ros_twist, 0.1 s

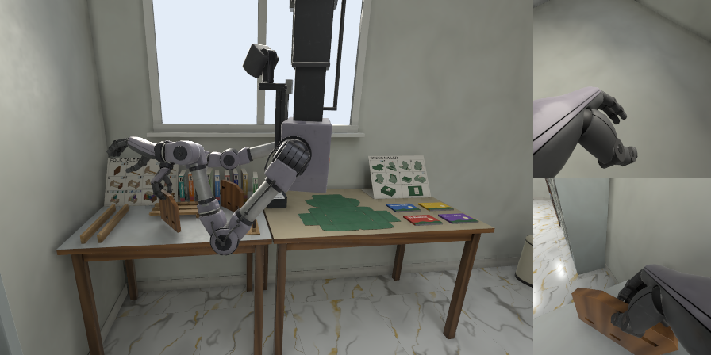R 656 -66 959, -37 12 -92, 53 84 -11, 12, tips 16 32 124, 22 59 125, 5 58 125, -12 43 56, -28 40 51. L 576 312 1220, 78 12 -61, -63 11 -77, 49, tips 15 -15 124, 23 -79 126, 5 -79 125, -14 -80 122, -35 -80 110. Base. Camera -35 1120 1438, 16 -95 -28, -98 -17 2

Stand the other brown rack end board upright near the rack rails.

right_twist: {linear: {x: 0.000, y: 0.000, z: 0.000}, angular: {x: 0.00, y: 0.00, z: 0.00}}
right_gripper: {position: 0.000}
right_thumb: {thumb_x: 0.000, thumb_y: 0.000, thumb_z: 0.000}
right_index: {index_x: 0.000, index_y: 0.000, index_z: 0.000}
right_middle: {middle_x: 0.000, middle_y: 0.000, middle_z: 0.000}
right_ring: {ring_x: 0.000, ring_y: 0.000, ring_z: 0.000}
right_little: {little_x: 0.000, little_y: 0.000, little_z: 0.000}
left_twist: {linear: {x: 0.000, y: 0.000, z: 0.000}, angular: {x: 0.00, y: 0.00, z: 0.00}}
left_gripper: {position: 0.049}
left_thumb: {thumb_x: 0.000, thumb_y: 0.000, thumb_z: 0.000}
left_index: {index_x: 0.000, index_y: 0.000, index_z: 0.000}
left_middle: {middle_x: 0.000, middle_y: 0.000, middle_z: 0.000}
left_ring: {ring_x: 0.000, ring_y: 0.000, ring_z: 0.000}
left_little: {little_x: 0.000, little_y: 0.000, little_z: 0.000}
cmd_vel: {linear: {x: 0.005, y: 0.006}, angular: {z: 0.01}}
